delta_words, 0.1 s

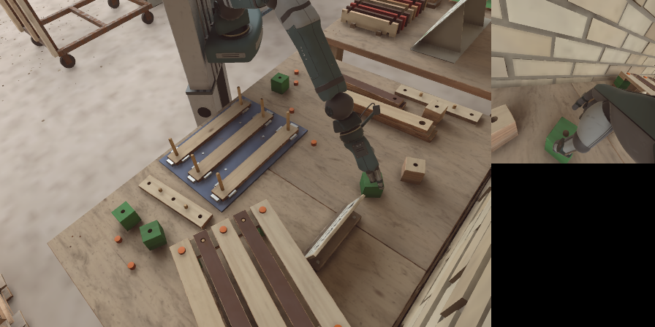R 292 794 566, 43 90 1, 3 0 -100, 46, tips 15 5 124, 15 88 126, 6 43 74. Base. Camera 1738, -9 77 63, 99 12 0

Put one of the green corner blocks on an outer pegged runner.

R left 3 down 9 away 4 ccw 1 tipleft 1 open 1t500499500i500500500m500500500 B500500500
